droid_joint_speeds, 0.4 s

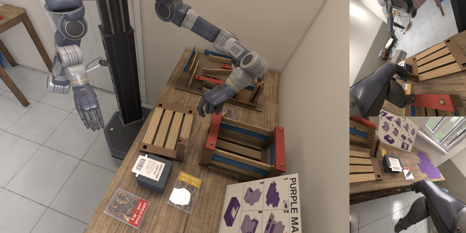R joints 83 28 -77 140 27 -103 18, 357 -235 193, 0 0 -100, 100 0 0, 96, tips 15 -12 123, 21 106 124, 4 106 125, -13 107 122, -28 104 102. L joints 36 75 -63 62 100 -94 -88, 556 170 230, 18 -6 -98, 33 94 0, 42, tips 15 -18 124, 24 -75 125, 6 -75 125, -10 -40 66, -21 -39 60. Torso joints 576. Base. Camera 918 -219 826, -53 33 -78, 46 89 6

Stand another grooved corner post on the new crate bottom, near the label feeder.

[0.00, 0.00, 0.00, 0.00, 0.00, 0.00, 0.00, 0.00, 0.000, 0.000, 0.000, 0.000, 0.000, 0.000, 0.000, 0.000, 0.000, 0.000, 0.000, 0.000, 0.000, 0.000, 0.000, 0.70, -0.06, 0.05, 0.23, -0.05, -0.06, 0.36, 0.54, 0.000, 0.000, 0.000, 0.000, -0.002, 0.000, 0.000, 0.000, 0.000, 0.000, 0.000, 0.000, 0.000, 0.000, 0.000, 0.000, 0.000, 0.000, 0.000]
